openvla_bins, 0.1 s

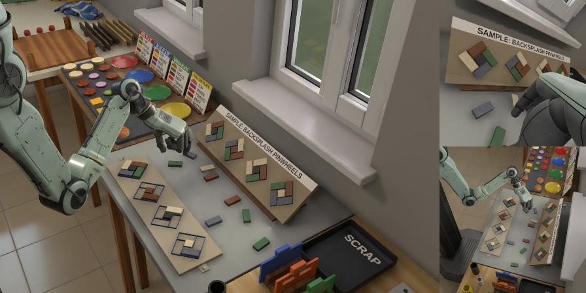R -148 8 1430, 0 76 65, 99 9 -11, 34, tips 19 19 149, 19 93 150, 8 52 89, -13 48 80. Base. Camera 930, 1 -80 -60

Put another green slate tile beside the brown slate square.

128 133 132 128 128 128 75 128 128 128 128 128 128 128 128 128 128 128 128 128 128 128
